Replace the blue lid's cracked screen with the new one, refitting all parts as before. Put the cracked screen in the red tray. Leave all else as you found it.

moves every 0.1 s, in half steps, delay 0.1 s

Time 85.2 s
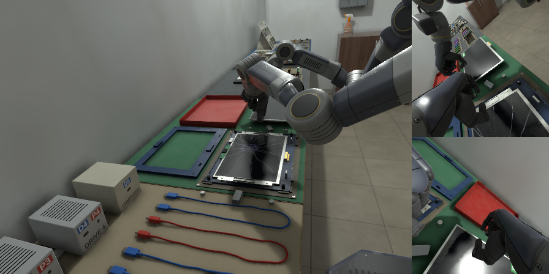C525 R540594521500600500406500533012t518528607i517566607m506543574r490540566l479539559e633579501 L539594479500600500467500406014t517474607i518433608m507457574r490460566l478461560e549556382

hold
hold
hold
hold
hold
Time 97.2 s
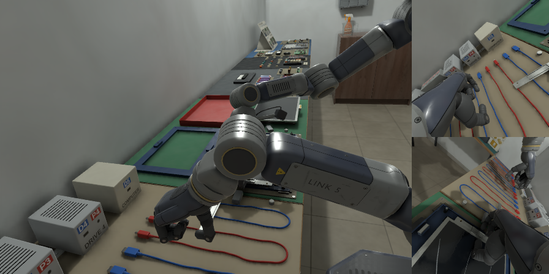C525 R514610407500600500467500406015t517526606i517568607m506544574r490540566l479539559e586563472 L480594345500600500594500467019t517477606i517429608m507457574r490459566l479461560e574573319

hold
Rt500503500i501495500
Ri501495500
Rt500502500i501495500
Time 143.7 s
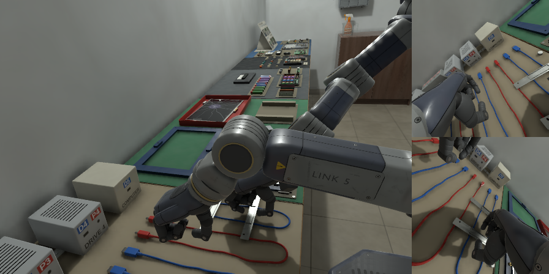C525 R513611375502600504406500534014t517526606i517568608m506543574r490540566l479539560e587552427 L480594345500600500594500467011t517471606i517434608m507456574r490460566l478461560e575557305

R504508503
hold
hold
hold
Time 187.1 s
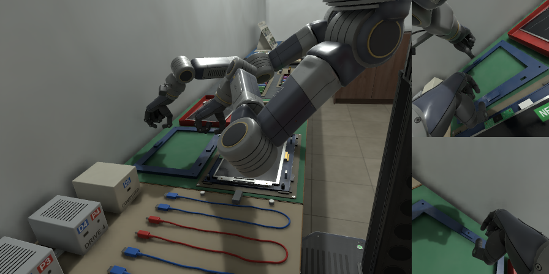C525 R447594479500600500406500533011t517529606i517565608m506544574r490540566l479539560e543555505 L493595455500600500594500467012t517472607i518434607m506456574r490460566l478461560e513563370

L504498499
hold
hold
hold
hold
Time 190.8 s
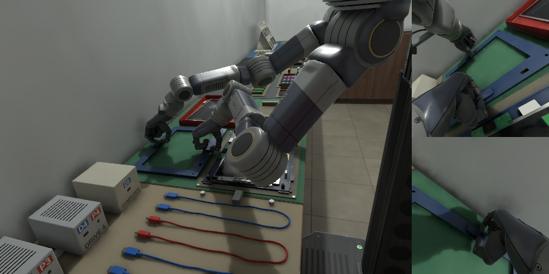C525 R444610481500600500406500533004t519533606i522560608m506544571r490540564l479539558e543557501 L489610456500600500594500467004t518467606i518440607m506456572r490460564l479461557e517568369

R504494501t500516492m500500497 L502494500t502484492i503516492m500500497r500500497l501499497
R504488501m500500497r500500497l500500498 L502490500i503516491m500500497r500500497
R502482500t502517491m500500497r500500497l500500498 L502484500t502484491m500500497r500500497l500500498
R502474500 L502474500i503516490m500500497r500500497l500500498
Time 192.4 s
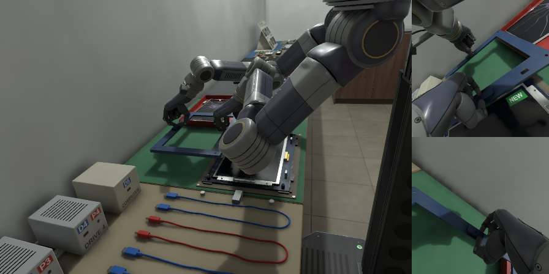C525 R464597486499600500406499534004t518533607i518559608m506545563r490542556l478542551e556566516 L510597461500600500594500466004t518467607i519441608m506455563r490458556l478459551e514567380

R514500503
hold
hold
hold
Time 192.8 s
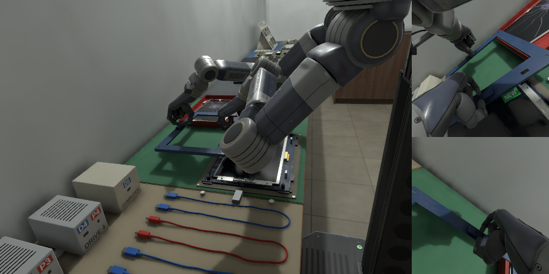C525 R466597486500600500406500534004t518533607i518559608m506545563r490542556l478542551e557567516 L511597461500600500594500466004t518467607i519441608m506455563r490458556l478459551e514568381

hold
B499500500
B492503500
B479507500
L507498497502500500500 B465512500
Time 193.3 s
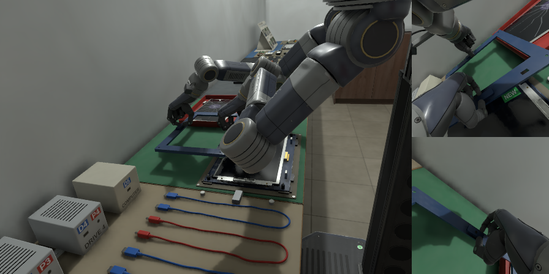C525 R466597486500600500406500534004t518533607i518559608m506545563r490542556l478542551e558567516 L511597461500600499594500466004t518467607i519441608m506455563r490458556l478459551e515568380

B454515500
B447518500
L501498496 B443519500
B445519500
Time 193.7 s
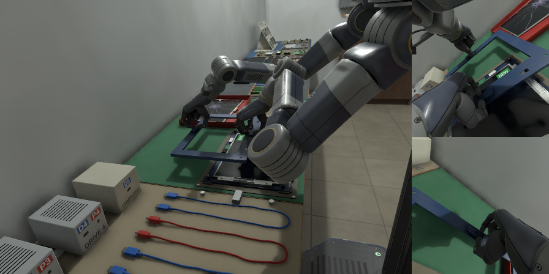C525 R485596471500600500406500534004t518533607i518559608m506545563r490542556l478542551e579567499 L531597447500600500594500466004t518467607i519441608m506455563r490458556l478459551e536568363

B450517500
B458514500
B469510500
B483505500
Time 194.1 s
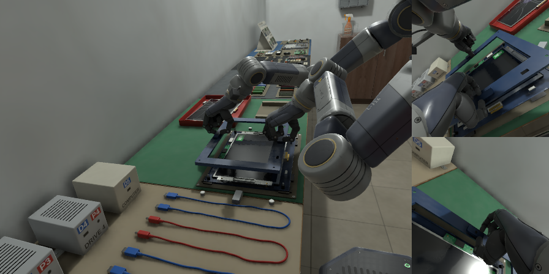C525 R501597458500600500406500534004t518533607i518559608m506545563r490542556l478542551e591567489 L546597434500600500594500466004t518467607i519441608m506455563r490458556l478459551e549568353

hold
hold
hold
hold
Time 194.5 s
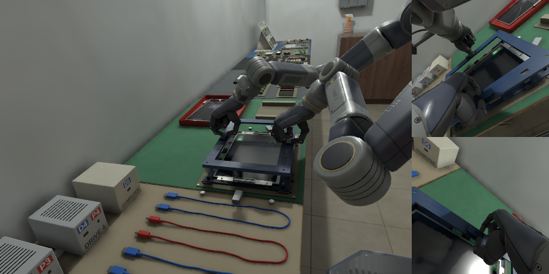C525 R504597456500600500406500534004t518533607i518559608m506545563r490542556l478542551e595567486 L549597431500600500594500466004t518467607i519441608m506455563r490458556l478459551e553568350

hold
hold
hold
hold
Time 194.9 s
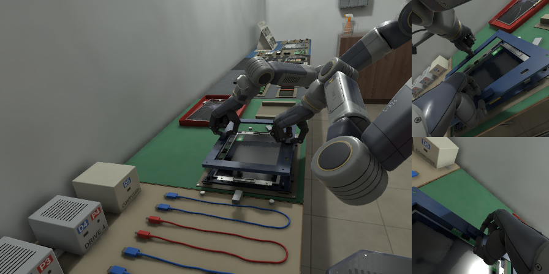C525 R504597456500600500406500534004t518533607i518559608m506545563r490542556l478542551e595567486 L549597431500600500594500466004t518467607i519441608m506455563r490458556l478459551e553568350

hold
hold
hold
hold
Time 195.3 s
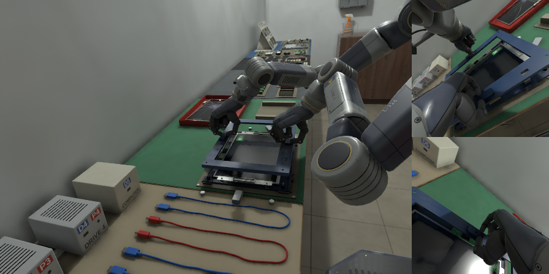C525 R504597456500600500406500534004t518533607i518559608m506545563r490542556l478542551e595567486 L549597431500600500594500466004t518467607i519441608m506455563r490458556l478459551e553568350

hold
hold
hold
R502510498 L502510498
R502520498 L502520498
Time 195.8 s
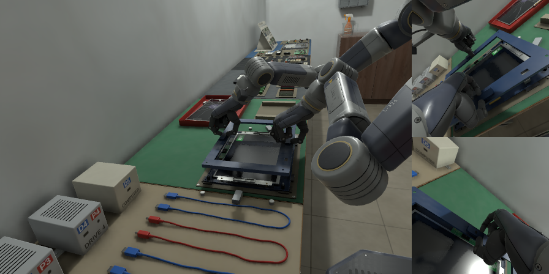C525 R504598456500600500406500534004t518533607i518559608m506545563r490542556l478542551e595567486 L549598431500600500594500466004t518467607i519441608m506455563r490458556l478459551e553568350

R502524498 L502524498
R502524498 L502524498
R503524496 L502526498
R503522496 L502524498
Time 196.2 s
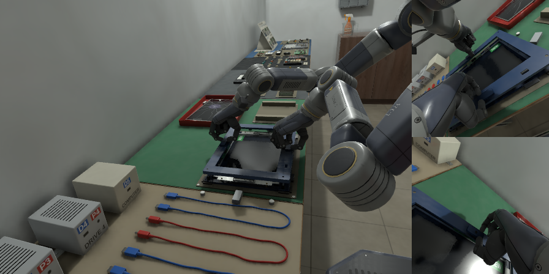C525 R504603456500600500406500534004t518533607i518559608m506545563r490542556l478542551e597570485 L549603431500600500594500466004t518467607i519441608m506455563r490458556l478459551e555570348

R502516498 L502516498
R502508500 L500508498
R500502500
R502502498 L502500498
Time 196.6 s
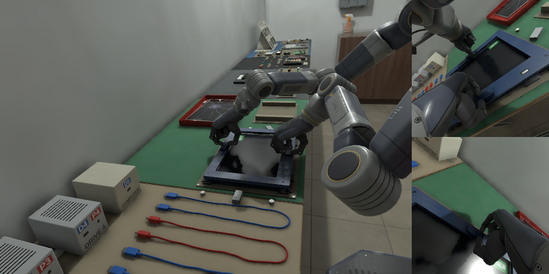C525 R504606456500600500406500534004t518533607i518559608m506545563r490542556l478542551e597570485 L549606431500600500594500466004t518467607i519441608m506455563r490458556l478459551e556571347

L504500499
R504500501 L504500501
hold
L502500500
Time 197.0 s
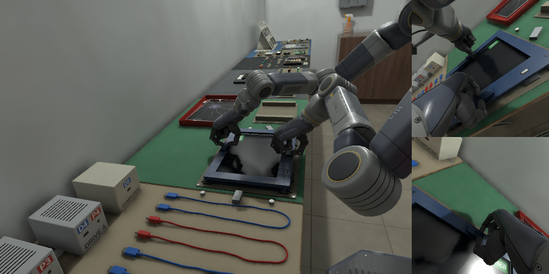C525 R504606456500600500406500534004t518533607i518559608m506545563r490542556l478542551e598571485 L550606431500600500594500466004t518467607i519441608m506455563r490458556l478459551e556571347

R502502500 L502502500
L500504500
R502504500 L500504498
R502504498 L502504498
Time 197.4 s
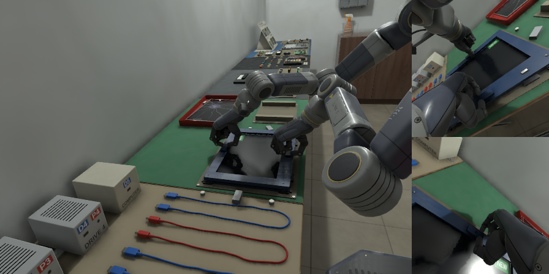C525 R504607456500600500406500534004t518533607i518559608m506545563r490542556l478542551e598571485 L549607431500600500594500466004t518467607i519441608m506455563r490458556l478459551e557571347

R502502498
L502500500
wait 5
R502502498 L500500498
hold
hold
Rt501513493i503487493 Lt501487493i502512493r500499500
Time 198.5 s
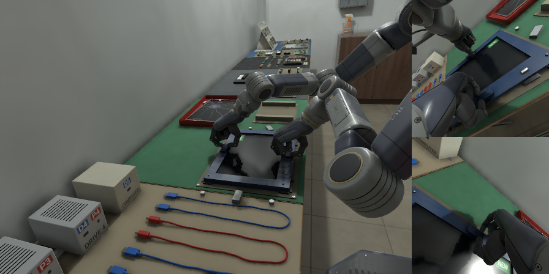C525 R504608456500600500406500534004t518533606i518560608m506545563r490542556l478542551e598571484 L549608431500600500594500466004t518467607i519441608m506455563r490458556l478459551e557572346

Rt500505498i501495498 Lt501495498i501504498r500499500
Rt500499500i499501500 Lt500501500i500499500r500501500
Rt499497500i498502500 Lt500502500i500498500r500501500
R502500500t500496500i499504500 Lt500504500i500496500
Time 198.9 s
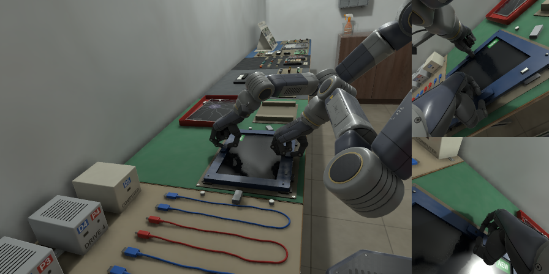C525 R504608455500600500406500534006t518532606i518561608m506545563r490542556l478542551e598571484 L549608431500600500594500466006t518468607i518440608m506455563r490458556l478459551e557572346

Rt500496501 Lt500505500i500496500
Rt500499500i499503500m500500501 L502500500t499508500i499492499m500501505r500500503l500500503
Rm500499503r500499502l500499501 Lt499504500m500501506r500501504l500501503
Rm500499506r500499504l500498504 Li499496500m500500506r500501507l501502506
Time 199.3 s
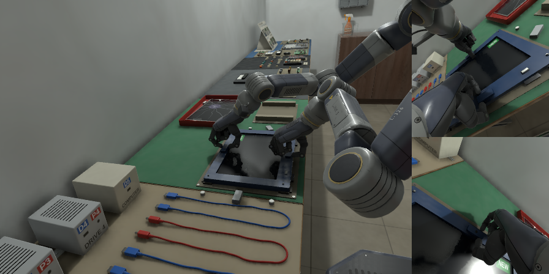C525 R504608456500600500406500534011t518529607i518564608m506545563r490542556l478542551e598571484 L549608431500600500594500466015t517475607i518433608m506456565r490458558l478459552e557572346

Rm500500506l501498506 Lt500499500m500500506
Ri500500499m500500506r500499507l500499504 Lm500501505r500501504l500500503
Rm500500505r500499505l500500502 Lm500501504r500500502l500500502
Rm500499504r500499505l500500502 Lr500500502l500500502
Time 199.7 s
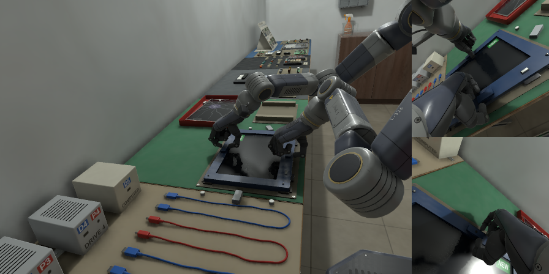C525 R504608456500600500406500534010t518529606i518565608m506544571r490540563l478540556e598571484 L549608431500600500594500466016t517475607i517431608m506457573r490460564l479460558e557572346

Rm500500502r500500502
R502496500m500500502 L500496498
R506482509502498500500r500500501l501500501 L495482493e491490494
R516470523500494500500m500500501 L485470485e488484486
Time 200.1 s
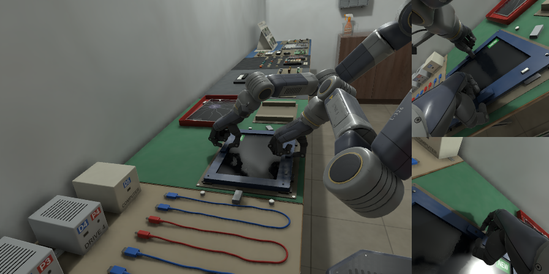C525 R505607456500600500406500534010t518529606i518565608m506543574r490540565l478540558e598571484 L549607431500600500594500466016t517475607i517431608m506457574r490460566l479461559e557572346

R535476551500488500500 L460476462e496482457
R551490577500484500500l500499501 L440492442e506482426
R557498588500482500500 L429498432e513480417
R556500590500482500500 L427498432500498500500e519478422
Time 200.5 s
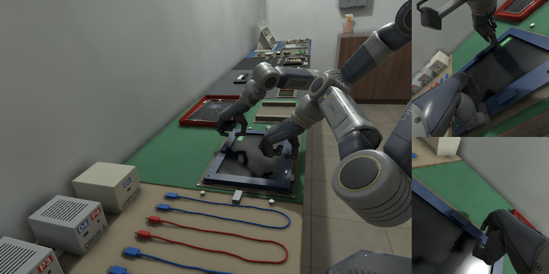C525 R514603471499600500403499523010t518529606i518565608m506543574r490540566l479539559e610575493 L537603419500600500594500466016t517475607i517431608m506457574r490460566l479461559e557567333

R555500588500482498500 L425498431e519476428
R554500583500482498500 L427500432e520474435
R547500574500482500500 L429500432e519476442
R541500563500482500500 L432498437e517476452
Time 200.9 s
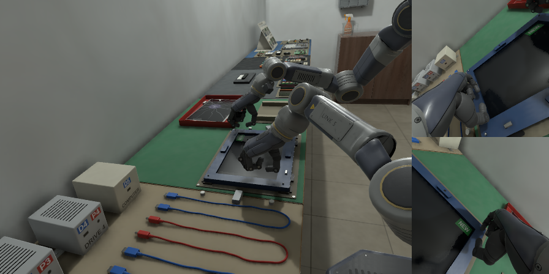C525 R525604489500600500400500509010t518529606i518565608m506543574r490540566l478539559e624578499 L521604404500600500594500467016t517475607i517431608m506457574r490460566l479461559e562561318

R531502551500484500500 L441498444e515480464
R524506537500486500500 L452500452e511484474
R515508519500490498500 L462504462500498502500e508490481
L471506472
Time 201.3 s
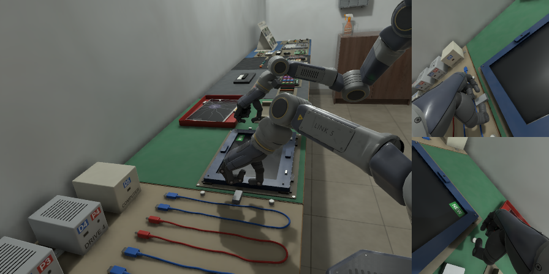C525 R530605497500600500400500499010t518529606i518565608m506543574r490540566l478539559e630579501 L509604394500600500595500467016t517475607i517431608m506457574r490460566l479461559e565558312

R502498500500500500500 L485506485
hold
hold
hold
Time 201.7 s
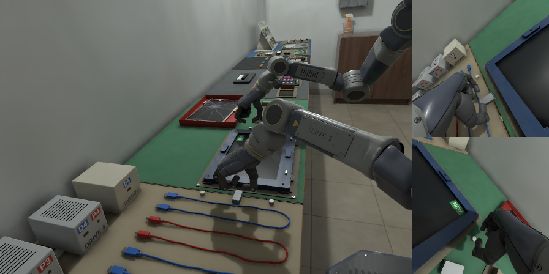C525 R530605498500600500400500499010t518529606i518565608m506543574r490540566l478539559e630579501 L507605392500600500595500468016t517475607i517431608m506457574r490460566l479461559e565558311

hold
hold
R504518503 L502516502500502500500
R507536503 L502532502
R506536501e512506492 L502534502
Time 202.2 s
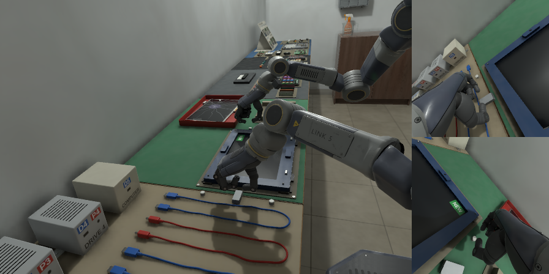C525 R530608498500600500400500499010t518529606i518565608m506543574r490540566l478539559e631580499 L507607392500600500594500467016t517475607i517431608m506457574r490460566l479461559e566559312

R504526501 L502526500
R502518500 L500518500
R502512500 L500512498
L502506500
